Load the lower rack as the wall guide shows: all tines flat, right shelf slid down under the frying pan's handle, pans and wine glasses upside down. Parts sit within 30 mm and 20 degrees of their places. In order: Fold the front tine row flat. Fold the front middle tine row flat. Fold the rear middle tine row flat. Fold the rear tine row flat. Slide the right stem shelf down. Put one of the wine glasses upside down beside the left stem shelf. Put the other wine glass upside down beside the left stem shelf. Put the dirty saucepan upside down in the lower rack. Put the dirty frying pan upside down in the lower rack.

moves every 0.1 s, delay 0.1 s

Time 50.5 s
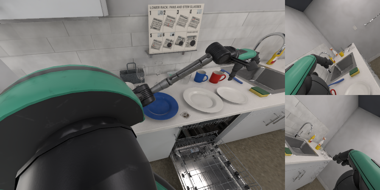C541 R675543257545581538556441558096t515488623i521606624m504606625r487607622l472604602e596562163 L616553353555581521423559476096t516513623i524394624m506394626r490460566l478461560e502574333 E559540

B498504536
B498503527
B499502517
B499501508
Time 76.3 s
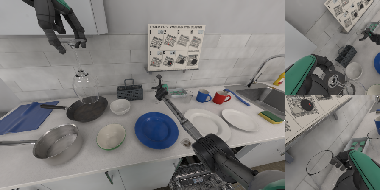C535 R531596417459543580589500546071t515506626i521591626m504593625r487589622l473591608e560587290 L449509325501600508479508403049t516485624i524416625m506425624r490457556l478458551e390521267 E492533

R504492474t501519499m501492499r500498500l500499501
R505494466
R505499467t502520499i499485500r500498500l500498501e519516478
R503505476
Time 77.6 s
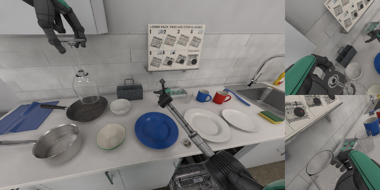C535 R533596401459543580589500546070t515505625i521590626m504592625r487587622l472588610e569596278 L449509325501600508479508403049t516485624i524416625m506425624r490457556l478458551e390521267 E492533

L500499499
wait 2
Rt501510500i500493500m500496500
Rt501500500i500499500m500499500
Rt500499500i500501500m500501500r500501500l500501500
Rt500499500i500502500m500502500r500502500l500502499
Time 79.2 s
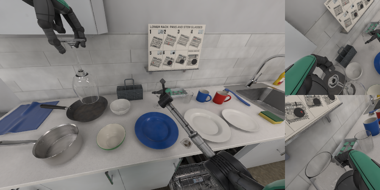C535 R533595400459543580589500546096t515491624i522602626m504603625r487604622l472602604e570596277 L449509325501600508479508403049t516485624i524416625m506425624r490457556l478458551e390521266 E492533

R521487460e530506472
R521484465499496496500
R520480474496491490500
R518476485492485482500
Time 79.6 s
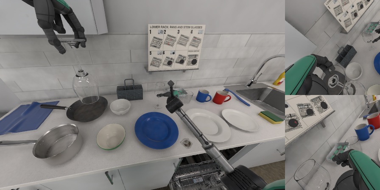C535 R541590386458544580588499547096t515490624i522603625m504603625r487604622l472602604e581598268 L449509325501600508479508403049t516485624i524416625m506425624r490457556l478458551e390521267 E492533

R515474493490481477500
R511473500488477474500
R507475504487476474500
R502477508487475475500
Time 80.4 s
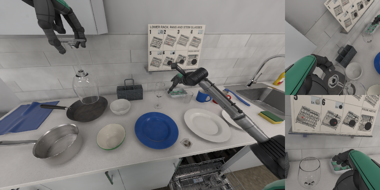C535 R547574385467588534535478591096t515490624i522603625m504603625r487604622l472602604e599573282 L449509325501600508479508403049t516485624i524416625m506425624r490457556l478458551e390521267 E492533

R475489528489471479500
R470491530490471480500
R468493531491472481500
R471495526493477485500
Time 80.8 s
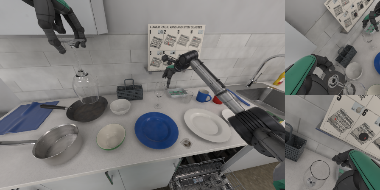C535 R539571395487599508491491599096t515490624i522603625m504603625r487604622l472602604e585560299 L449509325501600508479508403049t516485624i524416625m506425624r490457556l478458551e390521267 E492533

R482497514497487491500
hold
R500500500
hold
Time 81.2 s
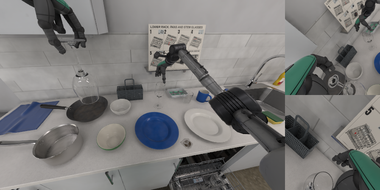C535 R532569401501600499469501595096t515490624i522603625m504603625r487604622l472602604e571549306 L449509325501600508479508403049t516485624i524416625m506425624r490457556l478458551e391521266 E492533

hold
hold
hold
R499500501
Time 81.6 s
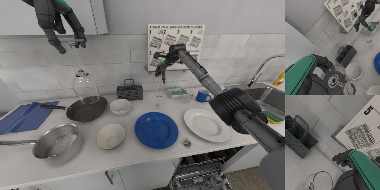C535 R532569402500600500470501595096t515490624i522603625m504603625r487604622l472602604e571550306 L449509325501600508479508403049t516485624i524416625m506425624r490457556l478458551e390521267 E492533

hold
hold
hold
hold
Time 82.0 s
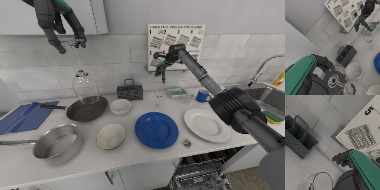C535 R532569402500600500470500595096t515490624i522603625m504603625r487604622l472602604e570549306 L449509325501600508479508403049t516485624i524416625m506425624r490457556l478458551e390521267 E492533

R501512498
R502525497
R502531497500500501500
R501529499
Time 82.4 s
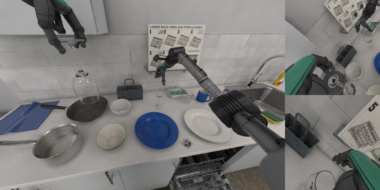C535 R532574401500600500470501595096t515490624i522603625m504603625r487604622l472602604e572552306 L449509325501600508479508403049t516485624i524416625m506425624r490457556l478458551e390521267 E492533

R501528500
R500528500
R500527500
R500525499
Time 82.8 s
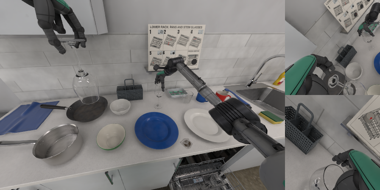C535 R532586401499600500470500595096t515490624i522603625m504603625r487604622l472602604e573558304 L449509325501600508479508403049t516485624i524416625m506425624r490457556l478458551e390521266 E492533

R500517499
hold
R500500500
hold
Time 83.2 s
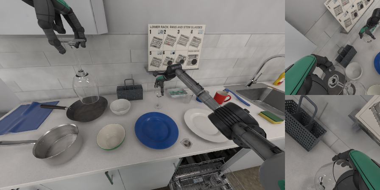C535 R532593401499600500470500595096t515490624i522603625m504603625r487604622l472602604e573562302 L449509325501600508479508403049t516485624i524416625m506425624r490457556l478458551e390521267 E492533

hold
hold
R501500500
R502499500
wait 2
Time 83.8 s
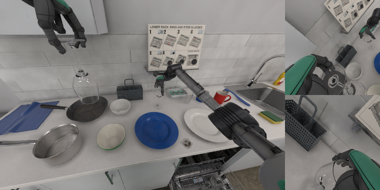C535 R532593401499600500470500595096t515490624i522603625m504603625r487604622l472602604e573562303 L449509325501600508479508403049t516485624i524416625m506425624r490457556l478458551e390521267 E492533

hold
Rt500506501i499495501m500495500r500495500l500499501
Rt500511501i499490501m500489500r500490500l501494503
Rt500512500i500489500m500488500r500489500l501493504
Rt500510499i500491499m500488500r500489500l501490504
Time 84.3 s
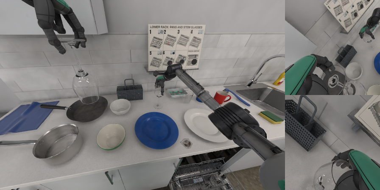C535 R532593401499600500470500595081t515499625i521595626m504595625r487596622l472598606e573562302 L449509325501600508479508403049t516485624i524416625m506425624r490457556l478458551e390521267 E492533

Rt500509499i500492499m500495500r500491500l500490503
Rt500498500i500496500m500501500r500496500
Rt500509501i500499501m500498500r500497500
Rt500521500i500493501m500495500
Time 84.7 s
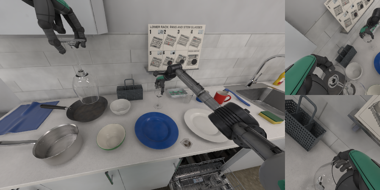C535 R532593401499600500470500595073t516502624i521589625m504590625r487587622l473587609e573562302 L449509325501600508479508403049t516485624i524416625m506425624r490457556l478458551e390521266 E492533

Rt501533497i500487500m501491499
Rt501533496i499483499m501490499
R500491500t502531496m501489499r500496499
R499475500
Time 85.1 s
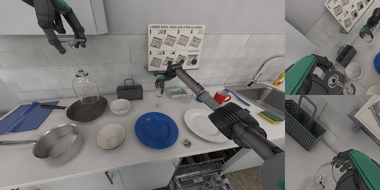C535 R533593401500600500470500595069t515506625i521589626m504591626r487586622l472587609e573561303 L449509325501600508479508403049t516485624i524416625m506425624r490457556l478458551e390521267 E492533

R499460500r500496500e501481505
R499455499
R501455498
R500455499
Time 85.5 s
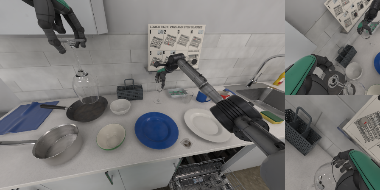C535 R532578401500600500470500595069t516506625i521589626m504591626r487584622l472587609e574555304 L449509325501600508479508403049t516485624i524416625m506425624r490457556l478458551e390521266 E492533

R500456500
R499456500
R500466499
R500481499
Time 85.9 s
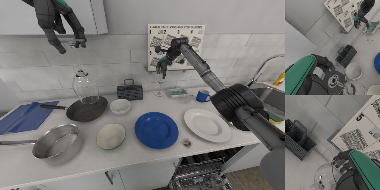C535 R532560401499600500470500595069t516506625i521589626m504591626r487584622l472587609e571546307 L449509325501600508479508403049t516485624i524416625m506425624r490457556l478458551e390521266 E492533

hold
hold
hold
B499500497
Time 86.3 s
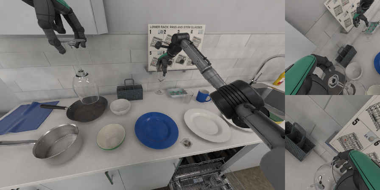C535 R532558401499600500470500595069t516506625i521589626m504591626r487584622l472587609e570544307 L449509325501600508479508403049t516485624i524416625m506425624r490457556l478458551e390521266 E492533

Rt500531495r501498500 B496500489
B491500477
B486500464
Rt500530496r501496500 B481500452
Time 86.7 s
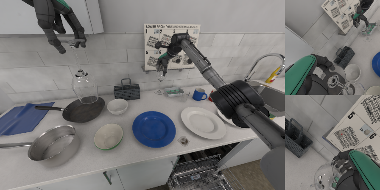C535 R532559401500600499470501595069t516507625i521590626m504591626r487585622l472587609e569544308 L449509325501600507479508403049t516485624i524416625m506425624r490457556l478458551e390521265 E492533

B477501442
B473501433
B471501426
B469501421
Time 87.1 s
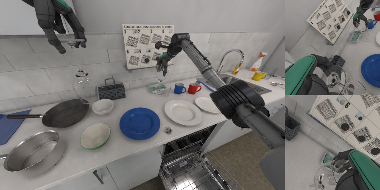C535 R532558401499600500470500595069t516506625i521589626m504591626r488585622l472587609e567544310 L449509325501600508479508403049t516485624i524416625m506425624r490457556l478458551e389521265 E492533

B468502418
B467502417
B468502419
B470502424
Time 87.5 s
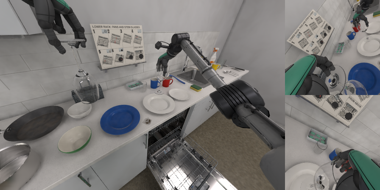C535 R532558401499600500470500595069t516506625i521589626m504591626r488585622l472587609e567544311 L449509325501600508479508403049t516485624i524416625m506425624r490457556l478458551e389521265 E492533

B473501430
B476501437
B479500447
B483500458
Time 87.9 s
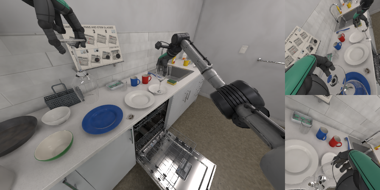C535 R532558401499600500470500595069t516506625i521589626m504591626r488585622l472587609e568544310 L449509325501600508479508403049t516485624i524416625m506425624r490457556l478458551e389521266 E492533

R499499500 B488500471
B494500484
R498500501500500499500 B498499492
B499496489
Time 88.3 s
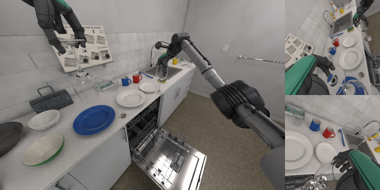C535 R532558401499600500470500595069t516506625i521589626m504591626r488585622l472587609e569544308 L449508325501600508479508403049t516485624i524417625m506425624r490457556l478458551e390521267 E492533

B498492478
B498487465
B497483454
B495479443
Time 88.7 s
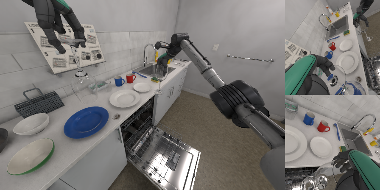C535 R532558401500600500470500595069t516506625i521589626m504591626r488585622l472587609e568544308 L449509325502600508479508403049t515485624i524416625m506425624r490457556l478458551e390521264 E492533

B494476434
B494474427
B493473422
B492471418
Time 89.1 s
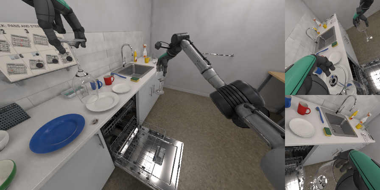C535 R532558401500600500470500595069t516506625i521589626m504591626r488585622l472587609e566544309 L449509325501600508479508403049t515485624i524416625m506425624r490457556l478458551e388521263 E492533

R501498498 B492471417
B493471418
B493472421
B494473426
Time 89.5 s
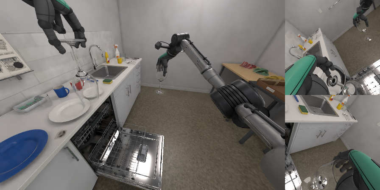C535 R532558401500600500470500595069t516506625i521589626m504591626r488585622l472587609e566544309 L449509325501600508479508403049t515485624i524417625m506425624r490457556l478458551e387521263 E492533

B494476433
B495479442
B496483452
B498487463
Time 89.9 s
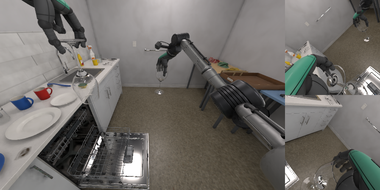C535 R532558401500600500470500595069t516506625i521589626m504591626r488585622l472587609e567544308 L449509325501600508479508403049t515485624i524417625m506425624r490457556l478458551e388521264 E492533

B498491475
B499495487
hold
hold
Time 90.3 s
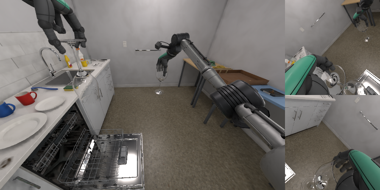C535 R532558401500600500470500595069t516506625i521589626m504591626r488585622l472587609e569544307 L449509325501600508479508403049t515485624i524417625m506425624r490457556l478458551e390521266 E492533

hold
hold
hold
hold
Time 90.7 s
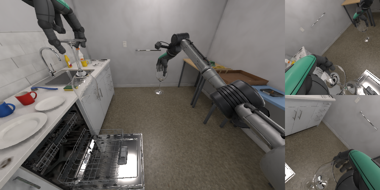C535 R532558401500600500470500595069t516506625i521589626m504591626r488585622l472587609e570544307 L449509325501600508479508403049t515485624i524416625m506425624r490457556l478458551e391521266 E492533

E514502
E541507
E577513
E607519
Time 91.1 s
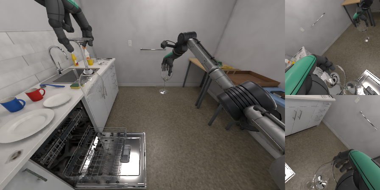C535 R546558398500600500478500598069t516506625i521589626m504591626r488585622l472587609e576543301 L457508329502600508471508405049t515485624i524416625m506425624r490457556l478458551e394521275 E497534

E622521
E616521
E592516
hold
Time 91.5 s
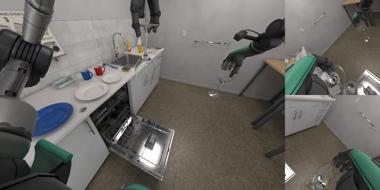C540 R619556359500600500525500597069t516506625i521589626m504591626r488585622l472587609e602542259 L509507338505600506431508428049t515485624i524416625m506425624r490457556l478458551e427519319 E524538

hold
hold
hold
hold
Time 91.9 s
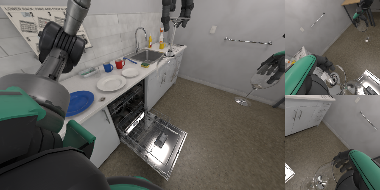C541 R636556342500600500538500593069t516506625i521589626m504591626r488585622l472587609e605541245 L524506336506600505421508439049t515485624i524416625m506425624r490457556l478458551e441518329 E532540

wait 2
R505520498506500497500 L497510505500496500500
R510541496511499495500 L495521510500492500500
R513556494513499494500 L494527513500489500500
R513553495514499493500 L495526513500489500500
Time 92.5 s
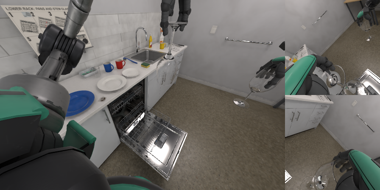C541 R638564341504600507537492592069t516506625i521589626m504591626r488585622l472587609e608549240 L523510338506600505425508435049t515485624i524416625m506425624r490457556l478458551e439521329 E532540

R512554495514499493500 L494526514500489500500
R512553495514499493500 L493526514500489500500
R512553496514499493500 L493527513500489500500
R512549496514499494500 L493527513500490500500
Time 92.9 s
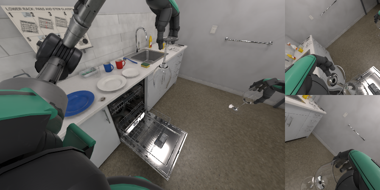C541 R644585340513596526534471590069t516506625i521589626m504591626r488585622l472587609e609566226 L520521344505600506436508424049t515485624i524416625m506425624r490457556l478458551e434526328 E532540

R508532497509499496500 L493526513500490500500
L494526513500489500500
L494526514501489500500
L493526514501489500500
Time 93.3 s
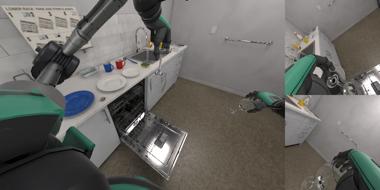C541 R647599340518590539530458585069t516506625i521589626m504591626r488584622l472587609e607574220 L518532350504600507448508415049t515485624i524416625m506425624r490457556l478458551e429530328 E532540

R499499499 L493526513500489500500e491505497
Re502498499 L494526513500490500500
L494526513500490500500
L494526513500489500500
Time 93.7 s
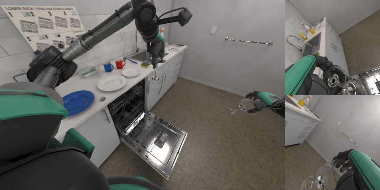C541 R647599340518591538530458586069t516506625i521589626m504591626r488584622l472587609e607573220 L516544356503600507462508408049t515485624i524416625m506425624r490457556l478458551e426533326 E532540

R500499500 L494527513500489500500
L494526514500489500500
L493526514500489501500
L494525513501489500500
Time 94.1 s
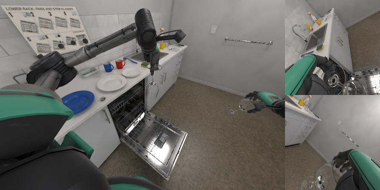C541 R647599340518591538530458586069t516506625i521589626m504591626r488584622l472587609e607573220 L513555361502600507476508403049t515485624i524416625m506425624r490457556l478458551e425537326 E532540

L494526513501490500500
L494526513500490500500
L494526514500489500500
L494526513500489500500
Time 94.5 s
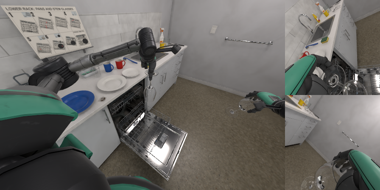C541 R647599340518591538530458586069t516506625i521589626m504591626r488584622l472587609e607573220 L511566367500600508491508401049t515485624i524416625m506425624r490457556l478458551e425540326 E532540

L494526513500489500500
L494526513500489500500
L494527513501489500500
L494526514501490500500
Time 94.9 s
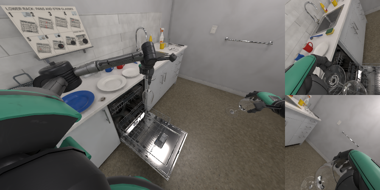C541 R647599340518591538530458586069t516506625i521589626m504591626r488584622l472587609e607573220 L508577373499600507506507400049t515485624i524416625m506425624r490457556l478458551e427544326 E532540

L494526514500490500500e505506501
L494526513500489500500e507505502
L494525513501489500500
L494526513500489500500
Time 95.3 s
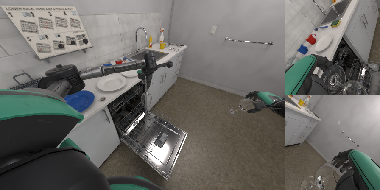C541 R647599340518591538530458586069t516506625i521589626m504591626r488584622l472587609e607573220 L506588379498600507521508403049t515485624i524416625m506425624r490457556l478458551e429547326 E532540

L494526513500490500500
L493526514500489500500
L494526514501489500500
L494526514501489500500
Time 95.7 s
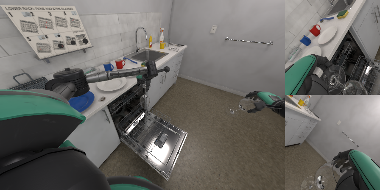C541 R647599340518591538530458586069t516506625i521589626m504591626r488584622l472587609e607573220 L503599385497600507536507407049t515485624i524416625m506425624r490457556l478458551e433551327 E532540

L494526513500490500500
L494526513500490500500
L494526513501490500500
L494526513501489500500e516507501
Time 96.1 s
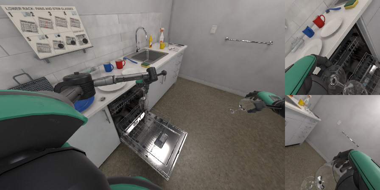C541 R647599340518591538530458586069t516506625i521589626m504591626r488584622l472587609e607573220 L501610390496600506549507413049t515485624i524416625m506425624r490457556l478458551e438555327 E532540

L493526513501489500500
L494525514500489500500
L494526513500489500500t502483497i498513500m500506498
L494525514501490500500
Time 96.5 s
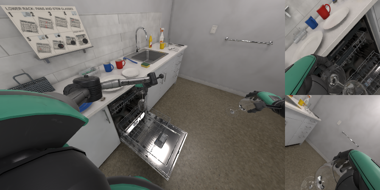C541 R647599340518591538530458586069t516506625i521589626m504591626r488584622l472587609e607573220 L498621396495600506562508422049t515485624i524416625m506425624r490457556l478458551e446559327 E532540

L494526514501490500500
L494526514500489500500
L495526513500489500500
L495523513501490500500
